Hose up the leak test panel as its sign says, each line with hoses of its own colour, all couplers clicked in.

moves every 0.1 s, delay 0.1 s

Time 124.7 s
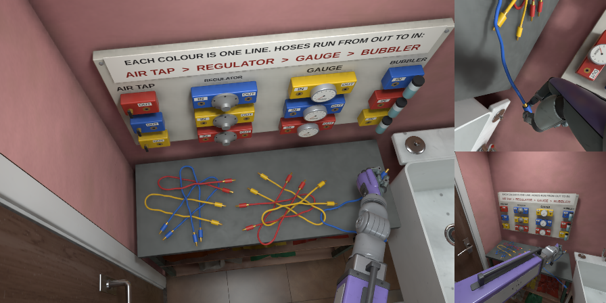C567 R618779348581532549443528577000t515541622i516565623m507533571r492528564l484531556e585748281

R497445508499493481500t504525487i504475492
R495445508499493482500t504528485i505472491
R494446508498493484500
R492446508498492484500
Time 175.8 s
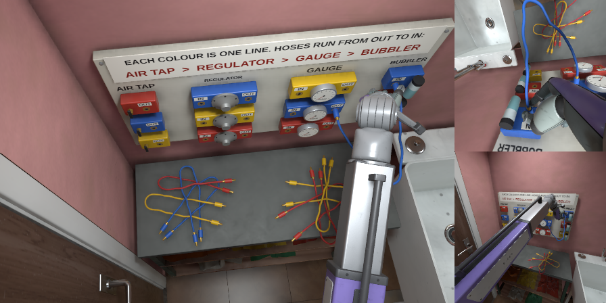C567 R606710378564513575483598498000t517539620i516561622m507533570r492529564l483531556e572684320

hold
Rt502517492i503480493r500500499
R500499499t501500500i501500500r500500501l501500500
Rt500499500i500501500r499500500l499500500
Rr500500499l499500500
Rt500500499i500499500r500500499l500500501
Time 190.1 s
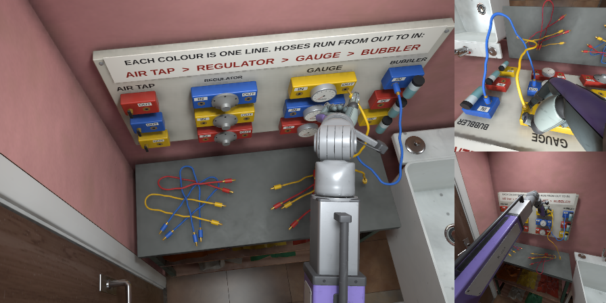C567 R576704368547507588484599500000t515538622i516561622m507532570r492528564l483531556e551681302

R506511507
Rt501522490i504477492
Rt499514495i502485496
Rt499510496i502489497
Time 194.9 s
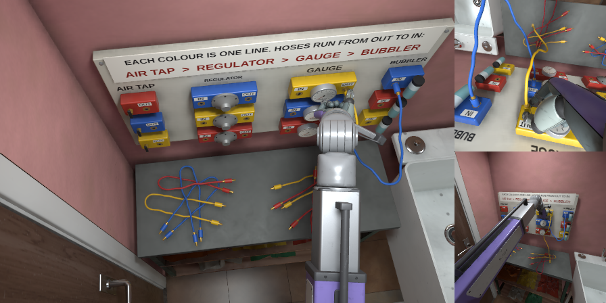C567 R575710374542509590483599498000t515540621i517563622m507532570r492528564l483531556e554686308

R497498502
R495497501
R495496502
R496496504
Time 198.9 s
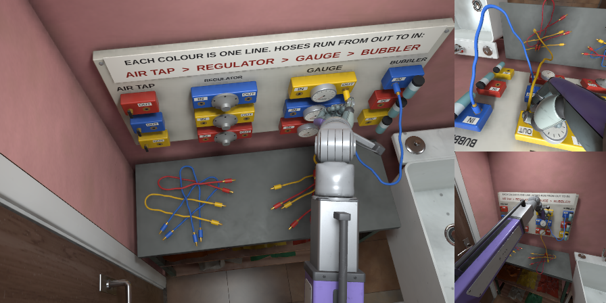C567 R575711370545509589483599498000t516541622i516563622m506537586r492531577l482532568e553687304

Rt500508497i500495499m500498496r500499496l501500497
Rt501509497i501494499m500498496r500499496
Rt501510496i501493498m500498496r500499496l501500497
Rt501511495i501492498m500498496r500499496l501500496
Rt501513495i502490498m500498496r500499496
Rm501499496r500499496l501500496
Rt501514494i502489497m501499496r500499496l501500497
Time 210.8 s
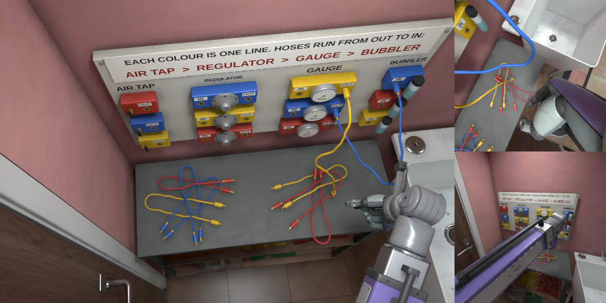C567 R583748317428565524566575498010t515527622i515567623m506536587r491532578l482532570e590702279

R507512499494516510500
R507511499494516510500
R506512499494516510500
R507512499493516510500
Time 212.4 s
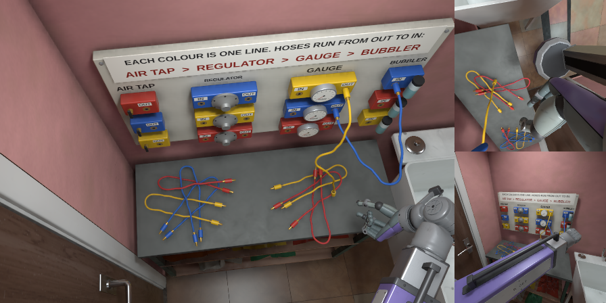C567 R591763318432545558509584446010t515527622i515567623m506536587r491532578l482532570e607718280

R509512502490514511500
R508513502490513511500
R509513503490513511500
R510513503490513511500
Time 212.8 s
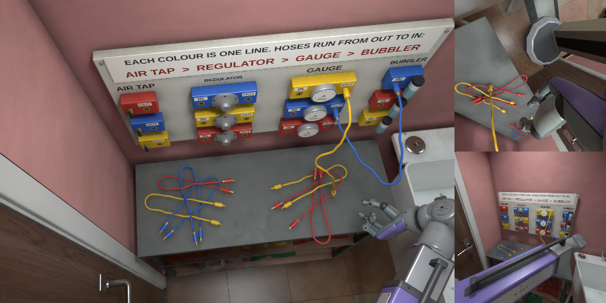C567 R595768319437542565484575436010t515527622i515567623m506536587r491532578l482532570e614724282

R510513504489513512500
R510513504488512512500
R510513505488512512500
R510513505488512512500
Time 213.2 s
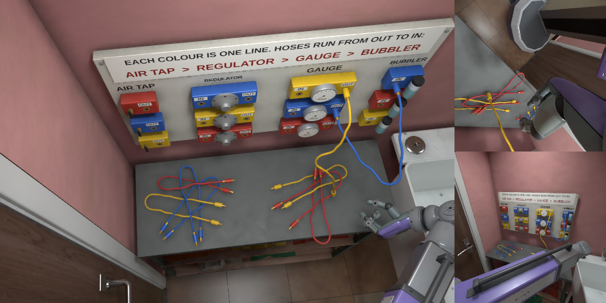C567 R599773321442543570461560431010t515527622i515567623m506536587r491532578l482532570e621732284

R510514505488511512500
R511514506488510512500
R511514507488510511500
R510514507488509511500
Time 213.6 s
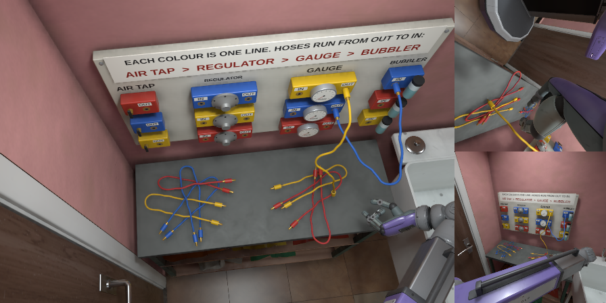C567 R604779323446545571441540430010t515527622i515567623m506536587r491532578l482532570e629740288

R508513507489508510500
R506511507492506508500
R503509507494504506500
R501505504496502503500
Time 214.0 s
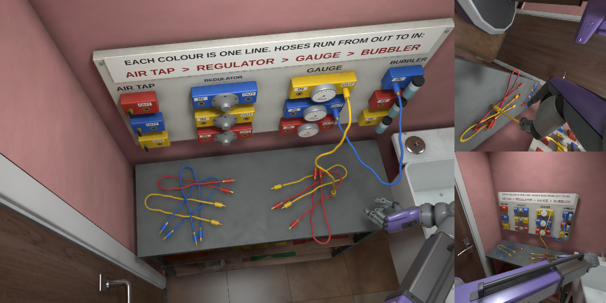C567 R608785326447548570429520433010t515527622i515567623m506536587r491532578l482532570e636748291

hold
hold
hold
R499502501500501498500
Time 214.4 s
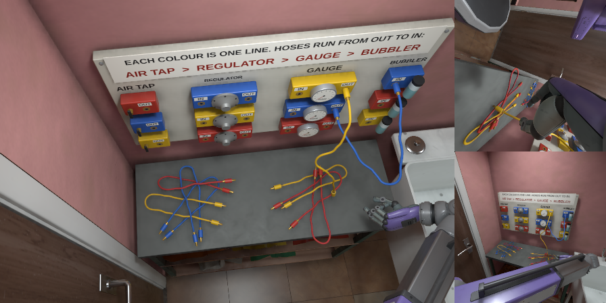C567 R608786327447549569427516433010t515527622i515567623m506536587r491532578l482532570e637750293

R496505504500502495500
R490512511501502492500
R484518518501502489500
R480522522499501487500
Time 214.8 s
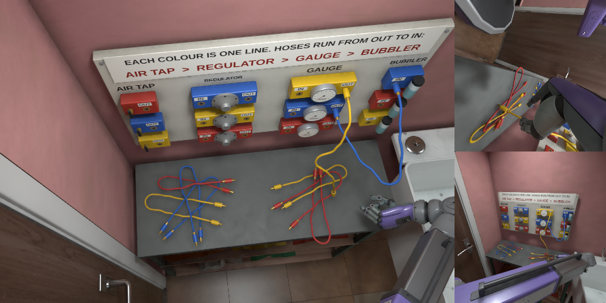C567 R606790330453552571427522435010t515527622i515567623m506536587r491532578l482532570e634750294

R481522522498499486500
R487516517496495488500
R493509510494491492500
R498503505491489496500
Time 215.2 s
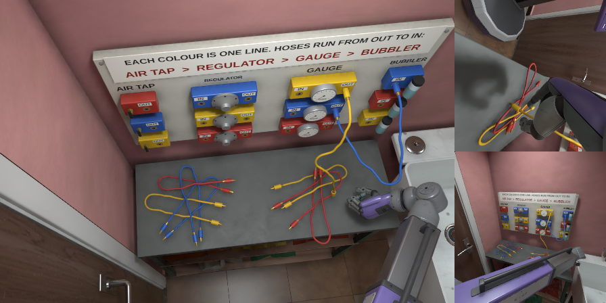C567 R600798338460563567434531431010t515527622i515567623m506536587r491532578l482532570e623752303

R499502504490488499500
R497503506490489501500
R495505507491490502500
R493507508492493502500
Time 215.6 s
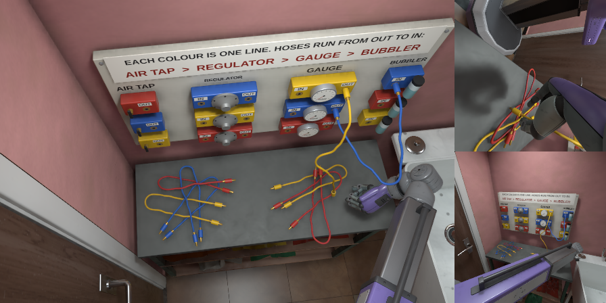C567 R598800340451571551446522418010t515527622i515567623m506536587r491532578l482532570e623752315

R492509508494495501500
R495506505497497501500
R498502502
hold
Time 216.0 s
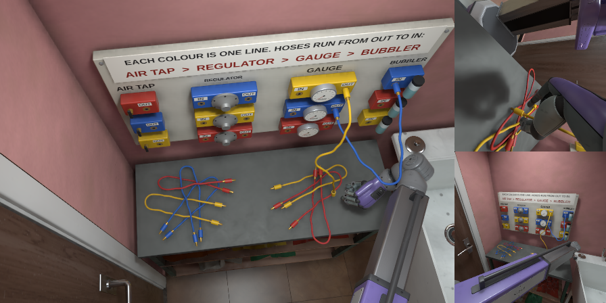C567 R596803343447573542452515414010t515527622i515567623m506536587r491532578l482532570e622755324

R499499499
hold
hold
R493503499500499497500
R486508500500498494500
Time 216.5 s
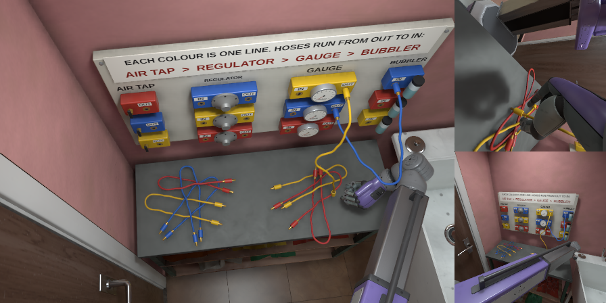C567 R596803342446573542452515414010t515527622i515567623m506536587r491532578l482532570e622756324

R483512502500498493500
R485514504500498495500
R488513504500499497500
R492511504
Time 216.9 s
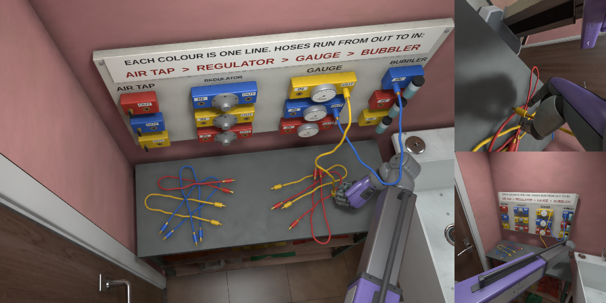C567 R590808343451577541455518412010t515527622i515567623m506536587r491532578l482532570e614757326

R496506502
hold
hold
hold
hold
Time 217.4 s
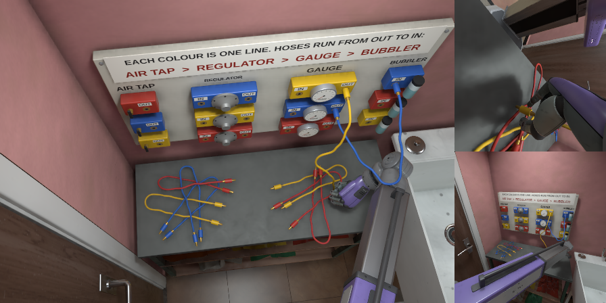C567 R588811345452578541456519412010t515527622i515567623m506536587r491532578l482532570e611760327

Rt500504500i500498500
Rt500506500i500497500
Ri500497500
Rt500505500i501496500
Rt500504500i501495499
Rt500504500i501495499
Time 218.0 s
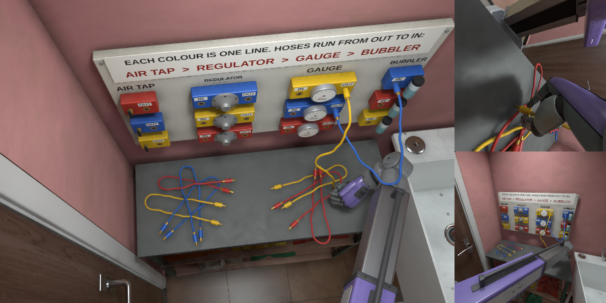C567 R588811345452578541456519412002t515533622i516564622m506536587r491532578l482532570e611760327

Rt500500499i499500500
Rt501510496i501491498m500499498r500499498l501500499
Rt502520491i503480494m500498496r500499496l501499497
Rt504526487i505472489m500498496l502499496
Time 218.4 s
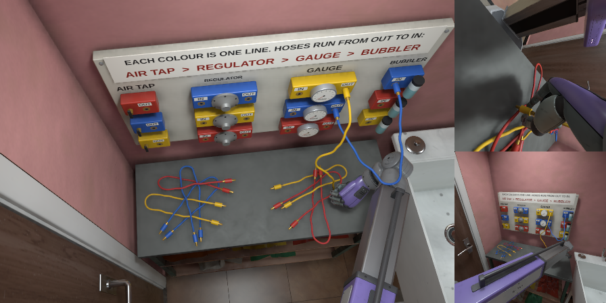C567 R588811345452578541456519412000t515535622i516562622m506536586r491531578l482532570e611760327

Rt504526487m500498496r500499496l502499496
Ri505473489m500498496r500499496l502500496
Rm500499496r500499496l501500496
Rt504526487m500499496r500499496l501499496
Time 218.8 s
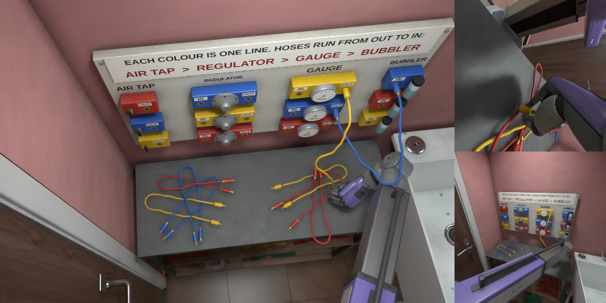C567 R588811345452578541456519412000t515537621i516560622m506534581r492530574l483531565e611760327

Ri505473489m500499496r500499496l501499496
Rt503523490i504477491m501499496r500499496
Rt502515495i502485496m501499496r500499496l500500498
Rt502512496i502488497m500499496r500499496
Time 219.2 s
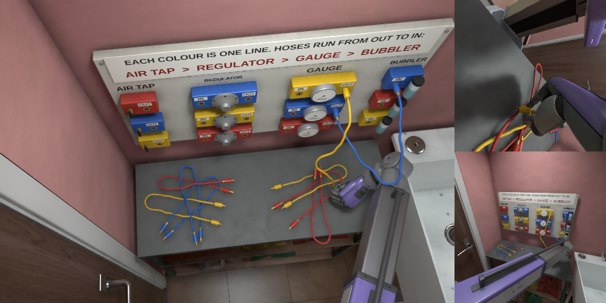C567 R588811345452578541456519412000t514537621i516560622m507532576r492529569l484530559e611760327

Rt502513496m500500496r500500496l500501499
Rt503515495i502487496l500501499
R501490500502498501500m500501498r500500497
R502480500505497502500
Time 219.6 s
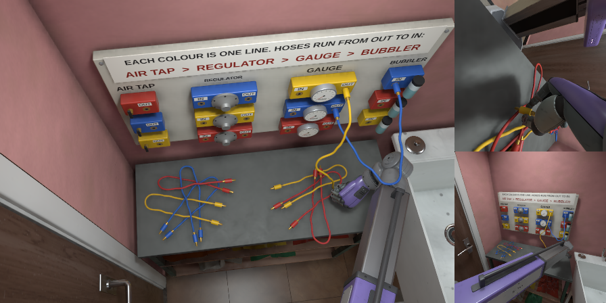C567 R588811345452578541456519412000t514535622i516559622m507532571r492528566l483530557e611760327

R504476501509495501500
R506480502513493499500
R508485504515492496500
R508488505517492494500
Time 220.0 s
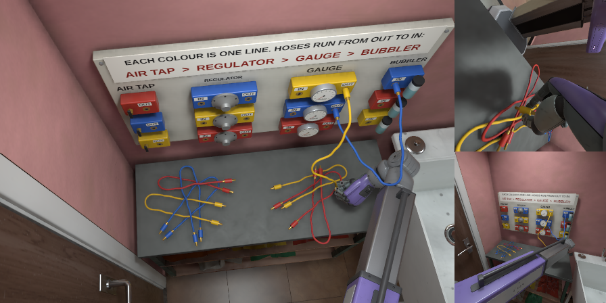C567 R590803346448572546462528412000t514536622i516560622m507533571r492528565l483531557e613753325

R507490505518493493500
R507490505518493493500
R507490506518493494500m500500499r500501498
R506489507518493494500
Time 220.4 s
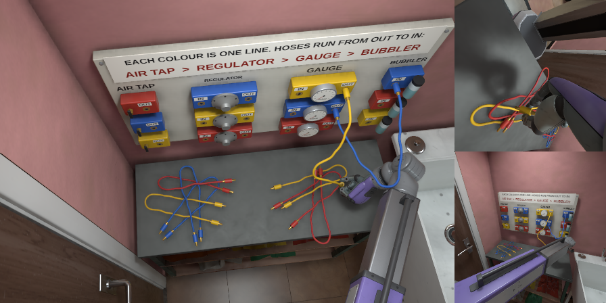C567 R593799348449565557475552418000t514536622i516560622m507533571r492528565l483531557e611747320

R506487507518494493500
R506485507518494493500
R506483507518494494500
R505482508518493494500
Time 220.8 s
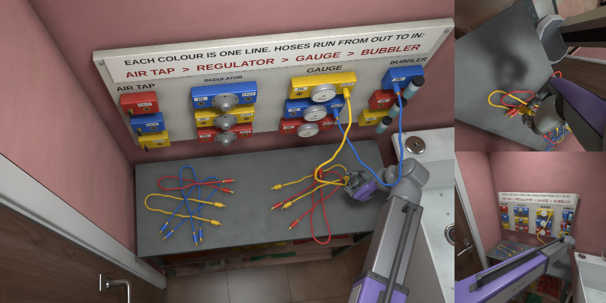C567 R595793352449554567488572432000t514536622i516560622m507533570r492529564l483531557e610742314

R506481508518493493500t502516494i502485496
R507480509518493493500t502515495i502486496
R507478509518493494500
R508477510518493493500i502487496
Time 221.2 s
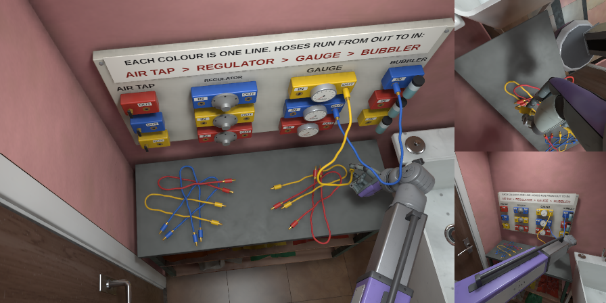C567 R598786356446541573502588452000t514535622i516559622m507533570r492529564l483531557e610738308

R508476510517492493500t503516494
R508474511517492492500t503517493i502487496
R509473512517492491500t503516494i502487496
R510474513516491491500t503518493i502484495
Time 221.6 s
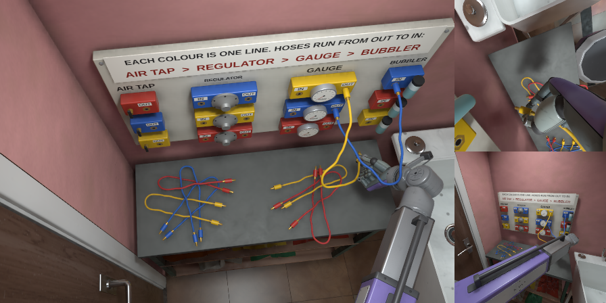C567 R601776360441529575515596475000t514536622i516560622m507533570r492529564l483531557e611733305

R509475515514491492500t503520492i503481494
R508477516512492492500t503515494i502487496
R506482518509493493500
R504487519506494495500
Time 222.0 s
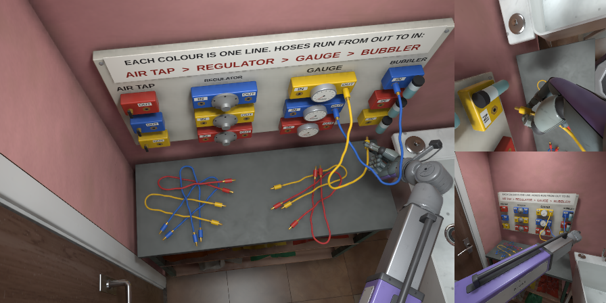C567 R605765366435523573529596497000t513535622i516559622m507533570r492529564l483531557e614728306

R502492514
R501496505502499499500
hold
hold
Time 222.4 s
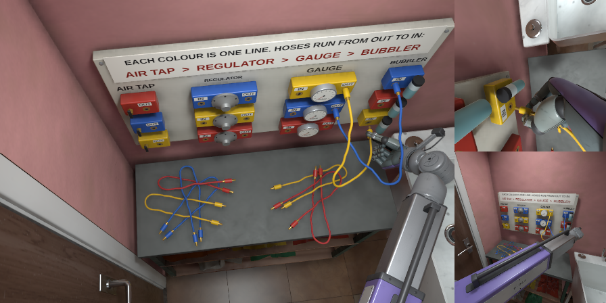C567 R606762372432522570534594503000t514535622i516559622m507533570r492529564l483531557e616726311

hold
R498502504
R496504508
R497503508
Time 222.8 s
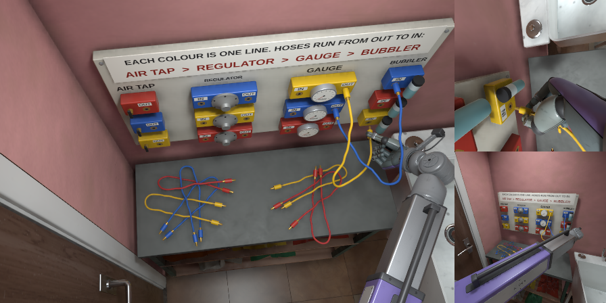C567 R606762372432522570534594504000t514535622i516559622m507533570r492529564l483531557e616727311

R499500505
R501497502
R503495501
R503495502
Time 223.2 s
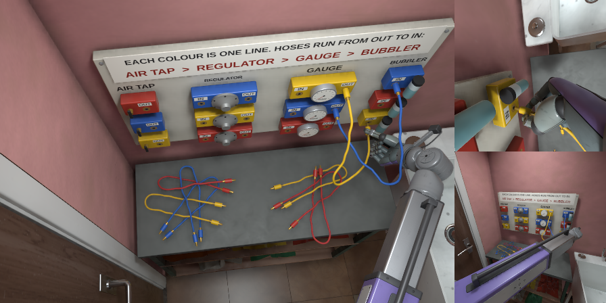C567 R605763375432522570534594504000t514535622i516559622m507533570r492529564l483531557e615727314

hold
hold
R500499500
hold
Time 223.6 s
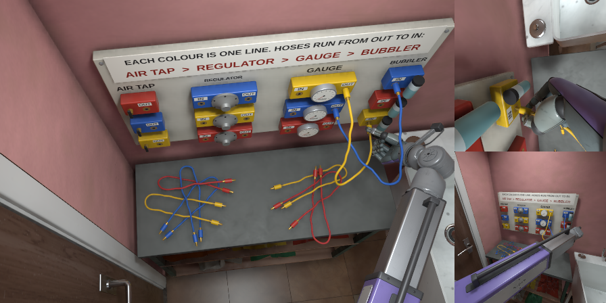C567 R606762376432522570534594504000t513535622i516559622m507533570r492529564l483531557e616726314

hold
R500499501t504519492i502485495
R501499502t505520492i503484495
R502499502t505522491i503481494
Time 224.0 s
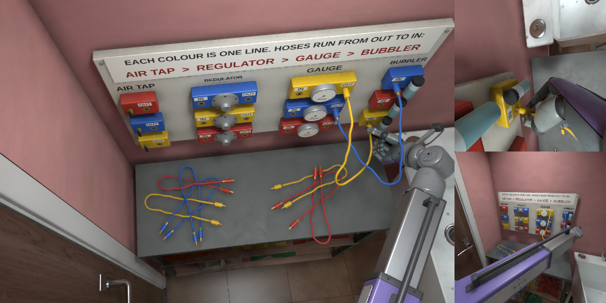C567 R606762376432522570534594504000t513536622i516559622m507533570r492529564l483531557e616726315

R503498503t506525489i504476491
R501497506500500500500t507528486i505473489
R498496508t507531484i506469486
R496496509t508534481i506465483
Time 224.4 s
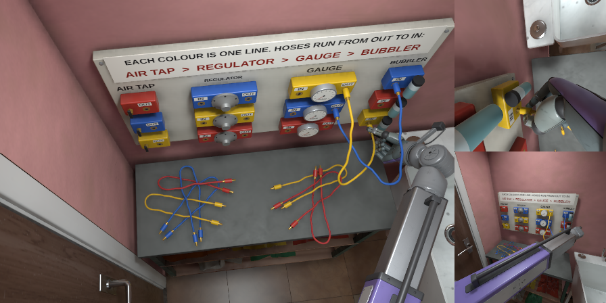C567 R607762376432522570534594504000t512537622i517560622m507533570r492529564l483531557e617726316

R496496509t509537478i508462480
R496495509t509536479
R495494510
R495494510
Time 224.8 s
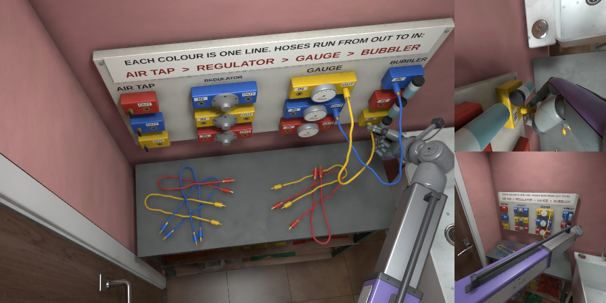C567 R606761378432522570534594503000t510539621i516561622m507533570r492529564l483531557e617725318

R495495508
R497496507
R498498507
hold
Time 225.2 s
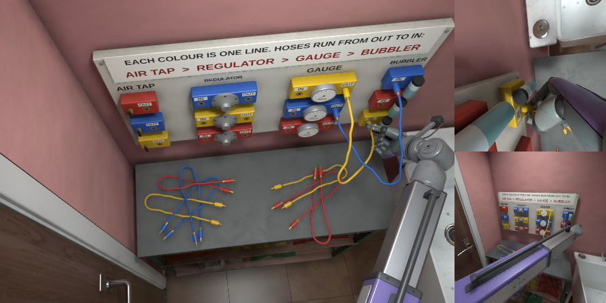C567 R606760379432523570534594502000t510542620i515564623m507533570r492529564l483531557e616724319

R498498507
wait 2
R498499504
R499499501
R500500499
